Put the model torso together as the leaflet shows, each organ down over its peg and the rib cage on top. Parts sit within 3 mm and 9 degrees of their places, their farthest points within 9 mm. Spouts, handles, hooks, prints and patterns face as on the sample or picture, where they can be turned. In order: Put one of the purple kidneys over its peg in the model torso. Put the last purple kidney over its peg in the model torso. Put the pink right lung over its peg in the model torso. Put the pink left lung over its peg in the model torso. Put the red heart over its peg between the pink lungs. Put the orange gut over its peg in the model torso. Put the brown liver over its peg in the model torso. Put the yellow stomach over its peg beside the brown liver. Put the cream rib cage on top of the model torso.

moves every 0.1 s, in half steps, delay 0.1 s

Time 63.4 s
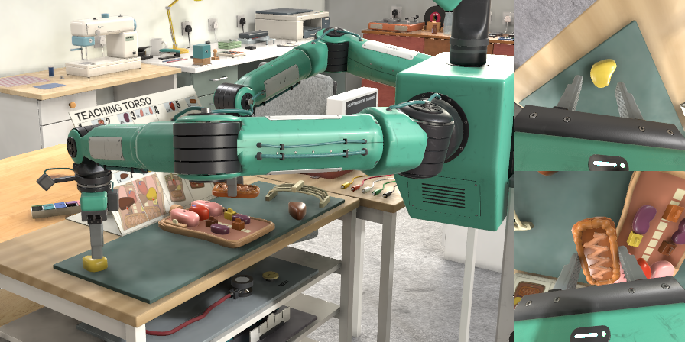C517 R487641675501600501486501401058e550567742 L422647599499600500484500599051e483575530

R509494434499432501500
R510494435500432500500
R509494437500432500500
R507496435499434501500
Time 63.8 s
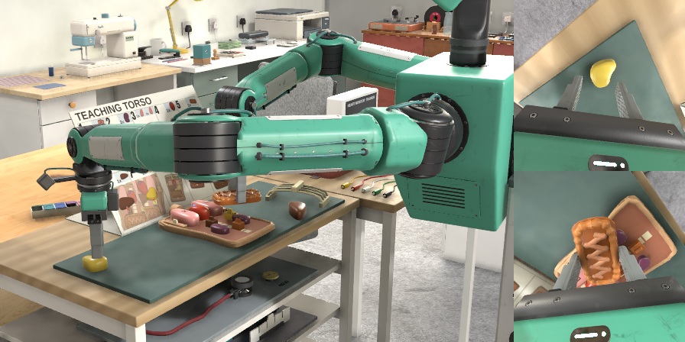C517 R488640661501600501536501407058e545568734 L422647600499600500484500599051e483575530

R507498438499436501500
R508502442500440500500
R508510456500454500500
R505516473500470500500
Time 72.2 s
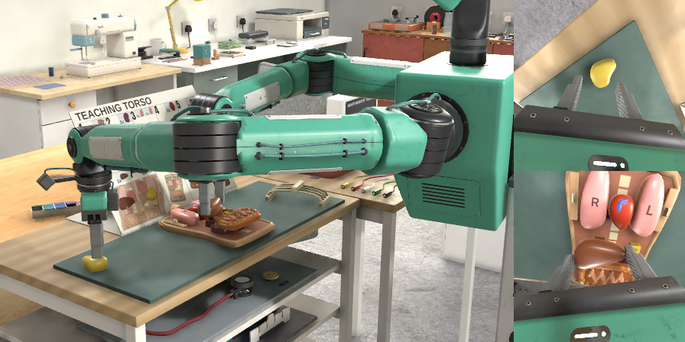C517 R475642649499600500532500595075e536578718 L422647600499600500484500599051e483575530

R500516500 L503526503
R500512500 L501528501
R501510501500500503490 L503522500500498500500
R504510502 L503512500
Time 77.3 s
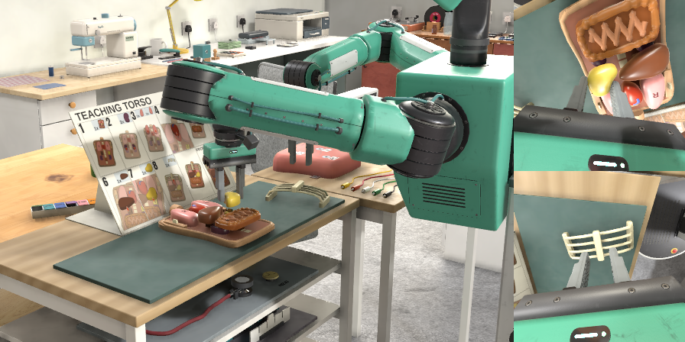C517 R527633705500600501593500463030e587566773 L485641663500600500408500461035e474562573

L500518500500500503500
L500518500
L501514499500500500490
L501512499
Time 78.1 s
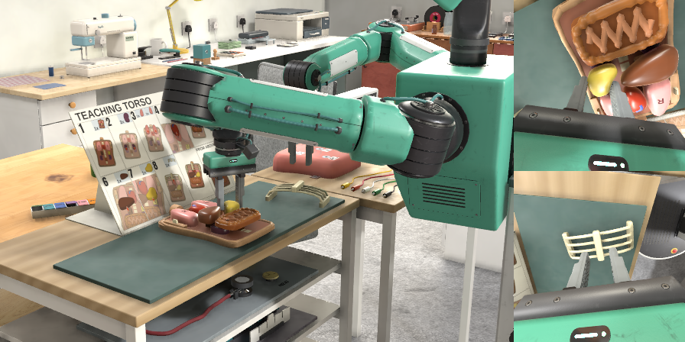C517 R527633705500600501593500463030e587566773 L485646663499600500408499461034e474564574

L503512497
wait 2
L503506497
L503502497501500499510
L503500497501500499507
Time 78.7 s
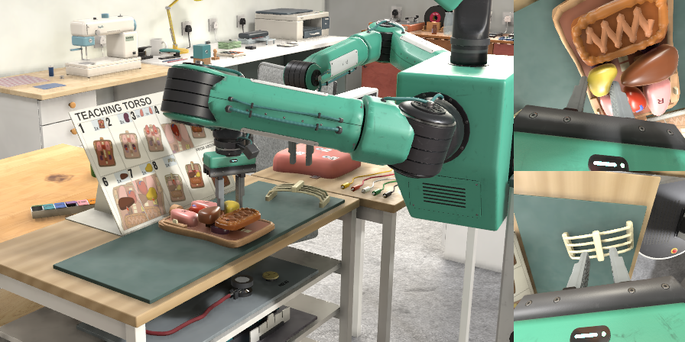C517 R527633705500600501593500463030e587566773 L485646663499600500408499461034e474564575

R501498499
hold
R501502499 L503494500
R499516496 L501478499
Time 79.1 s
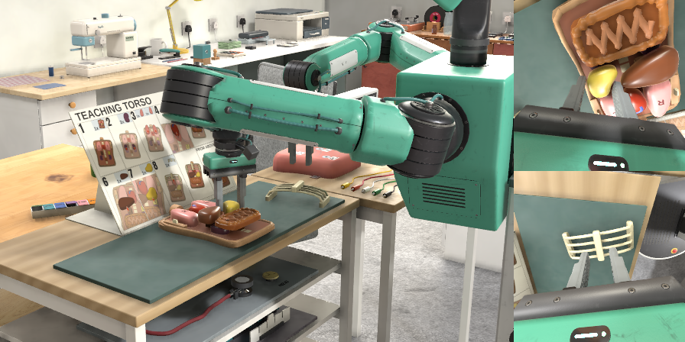C517 R527633705500600501593501463030e587566773 L485647663500600500408500461041e474564574

R496532490 L499458490500500500512
R495540489 L494448462
R496536490 L490450429500500500519
R499520493 L487456411e516482410
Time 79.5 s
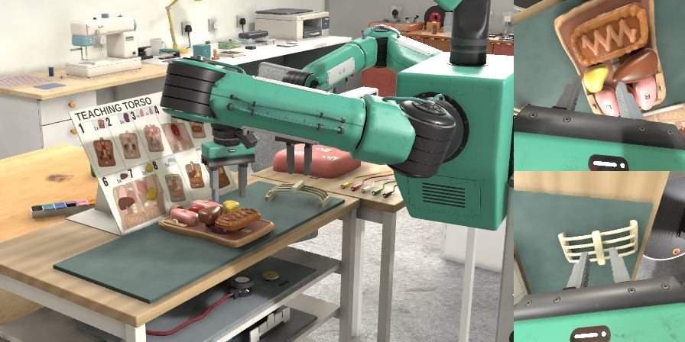C517 R525640704500600501593500463030e585569773 L484638658500600500408500461063e475561570

L485462403500500500513e522486404
L487466402
L487468402499500499513
L485466403
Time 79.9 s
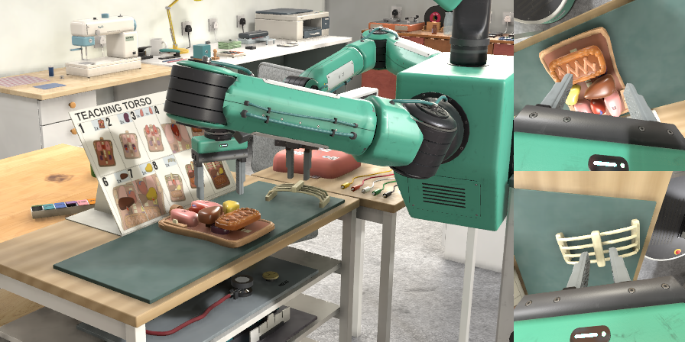C517 R525642703500600501593500463030e584571772 L480630637500600501408500461089e479558548

L485466403499498501513
L487466405e543510412
L489468411499500499505e544510419
L492476430e535510441
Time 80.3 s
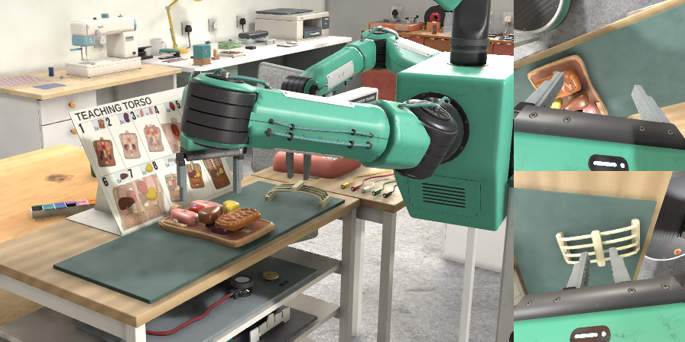C517 R525642703500600501593500463030e584570773 L477624619499600500408499460105e487561526

L494484453
L496490479499500501500
hold
hold
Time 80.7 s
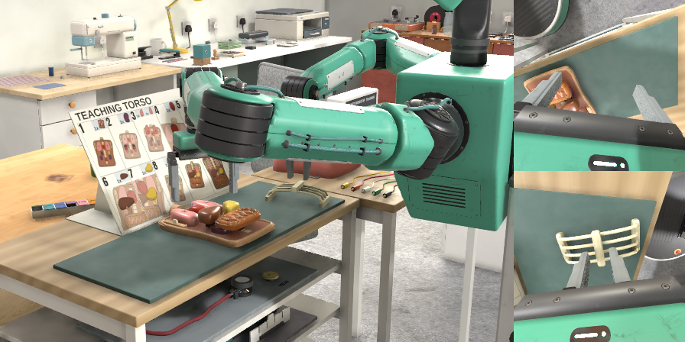C517 R525642703500600501593500463030e584571772 L474621608500600500408500460110e493563516

L503498500
hold
R500506500 L503498500
R500516500
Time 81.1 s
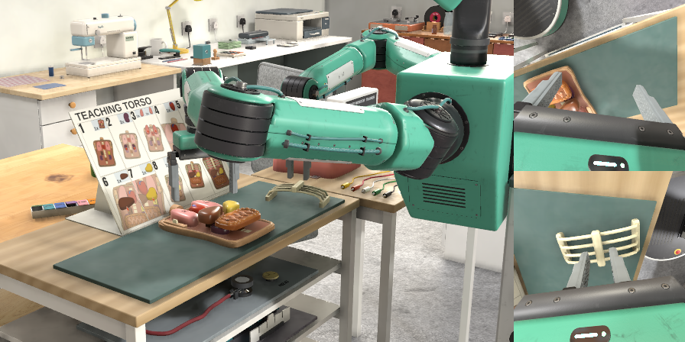C517 R525642703500600501593501463030e584570772 L474621608500600500408500460110e493563516

R501520501
R501520501
R503512500
R503506500500500500481
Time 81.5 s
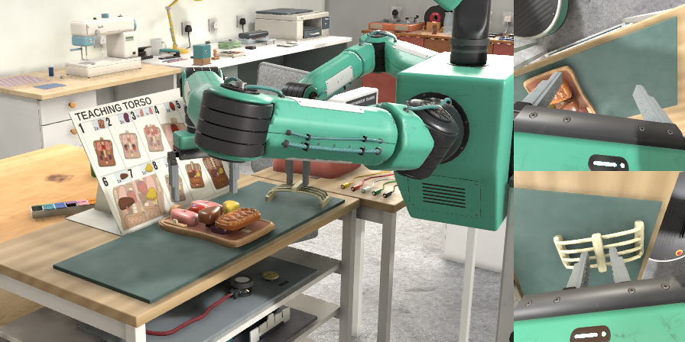C517 R525646703500600501593500463030e583573772 L474621608500600500408500460110e493563516

hold
hold
R501498499499500501497
R501494499
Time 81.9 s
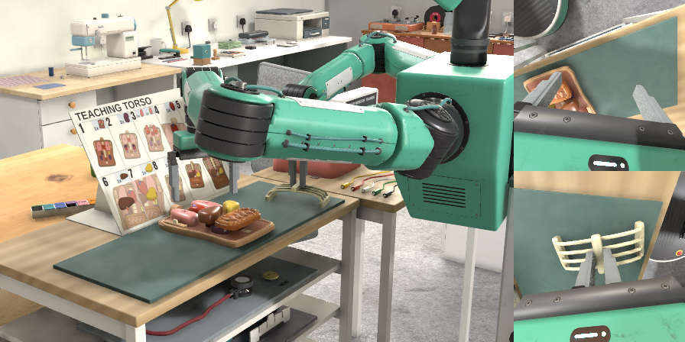C517 R525647703500600501593500463013e583573772 L475621608500600500408500460110e493563516

R500474500500498500497
R493450496500494500497e496468493
R474434481500482500497e476464481
R453434465500468500497e454472466
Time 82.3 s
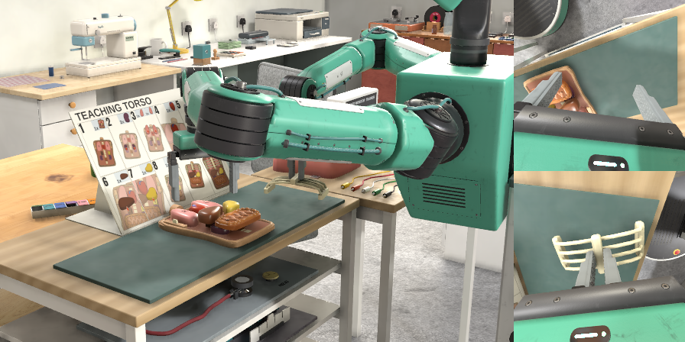C517 R523640703500600501594500466013e583570772 L475621608500600500408500460110e493563516

R430454450500456500497e432486452
R415478440500446500497e418496437
R408492436500442500497
R408498436501440501497
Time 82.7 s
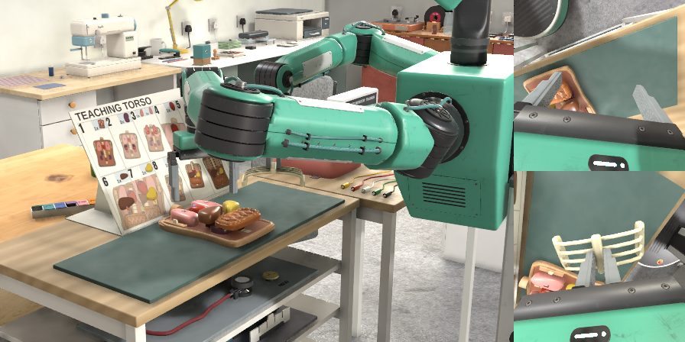C517 R507632692500600501600500501013e570566762 L474621608500600500408500460110e493563516

R408498436500440503497
R410500434499440501497
R408500436499440501497
R410500437500440503497
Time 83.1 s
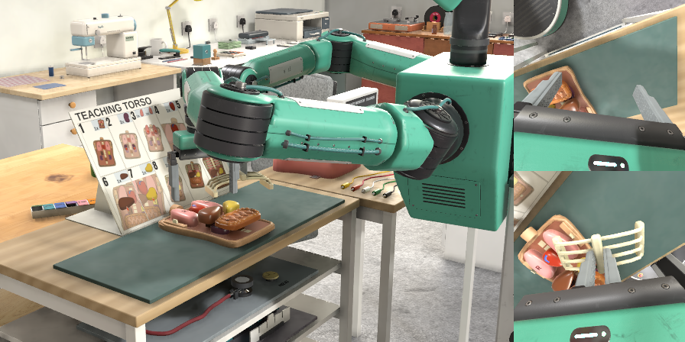C517 R486632678500600501590499544013e553569746 L474621608500600500408500460110e493563516

R412504440500442503497
R419510444500448503497
R440522460500462503497
R465528478500478503497
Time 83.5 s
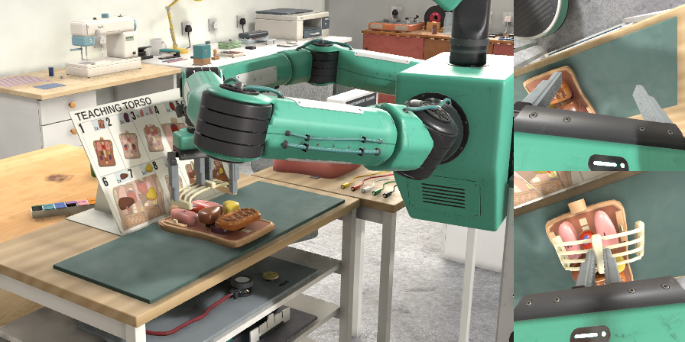C517 R468633665500600500565500576013e540573727 L474621608500600500408500460110e493563517

R487518493500490503497
R499506499501496501497
R501498501501500501497
R501498501500500500497
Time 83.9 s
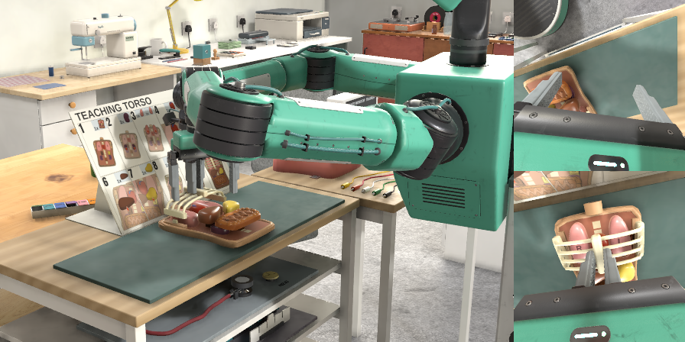C517 R465637663499600501559500581013e538576721 L475621608500600500408500460110e493563517

R503498503499500501497
R504498502499500501497
R504498502500502500497
R503498500500500500497
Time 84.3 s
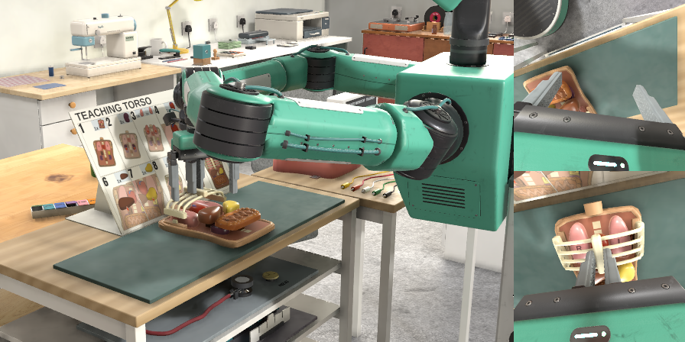C517 R465637664499600500559500580013e538576722 L474621608500600500408500460110e493563517

R501498501500500500497
R501502501500500500506
R501508501
R501512501
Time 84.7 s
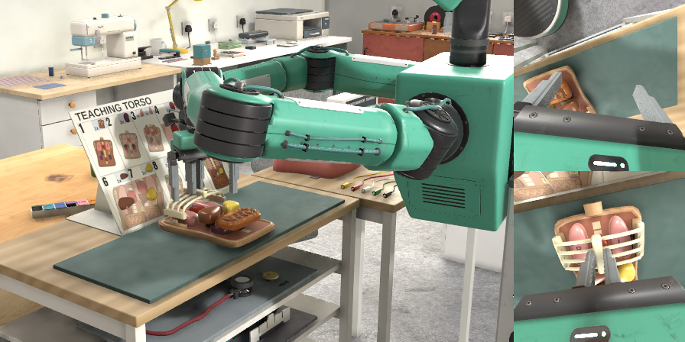C517 R465638664499600500560500580013e538576721 L474621608500600500408500460110e493563517

R501510501500500500490
R503508500
R503508500
R504510502
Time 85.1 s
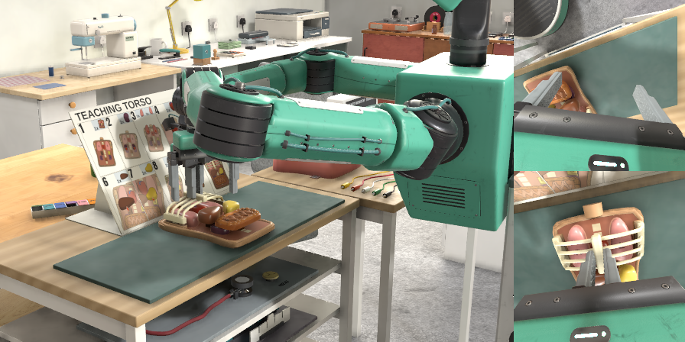C517 R464640664500600501560500580013e538578721 L474621608500600500408500460110e493563517

R503510500
R501512501
R501514501
hold
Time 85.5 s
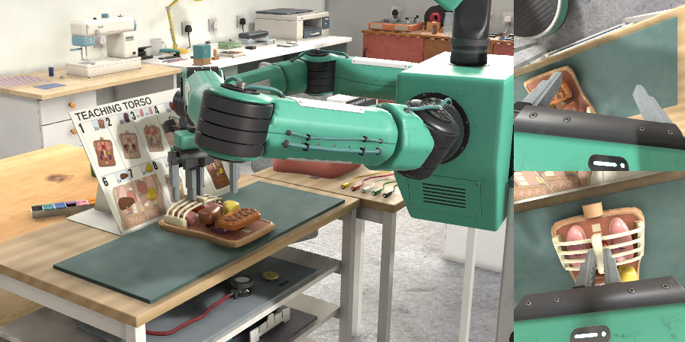C517 R464641664499600501560500580013e537578721 L475620608499600500408499460110e493563517

hold
R501506501
R501500501500502500510
R501498501500502500509
R504498502500500500500
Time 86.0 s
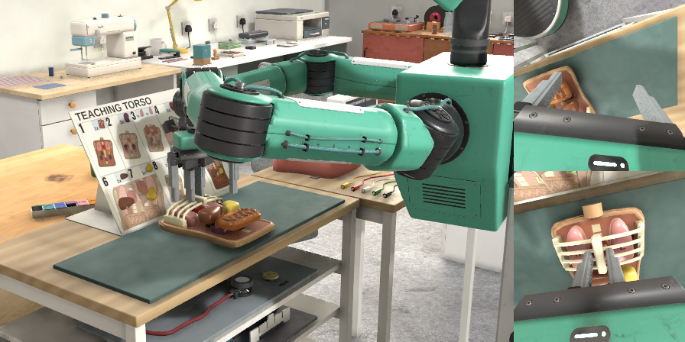C517 R464641664499600501560500580021e537578721 L474621608500600500408500460110e493563517

R506496500
R504492502
R506480503
R508464509500500500526
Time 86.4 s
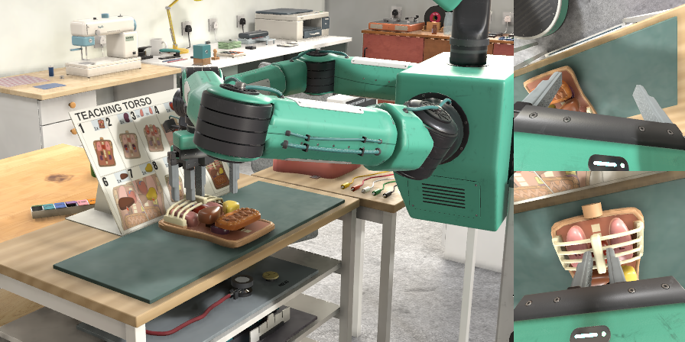C517 R465641664500600501560500580022e538578721 L475621608500600500408500460110e493563517

R521450525
R532440542500500500540e522462543
R540438553
R542438556500500500531
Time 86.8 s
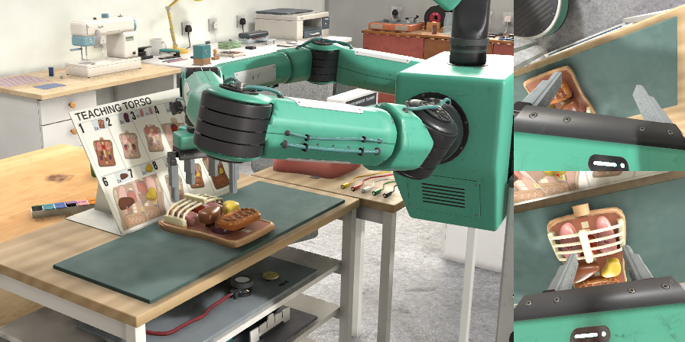C517 R469630670499600501560500580074e541572727 L474621608500600500408500460110e493563517

R542442556
R540446553500500500515
R532460542
R522472529
